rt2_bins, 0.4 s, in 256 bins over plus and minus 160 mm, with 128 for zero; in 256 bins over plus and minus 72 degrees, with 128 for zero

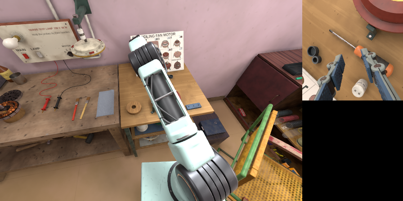R 670 64 89, -1 -44 -90, -84 49 -24, 37. Base. Camera -4 132 668, 62 -2 -78, -4 -100 0

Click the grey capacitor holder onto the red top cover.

0 142 108 129 154 121 68 187 128 128 128
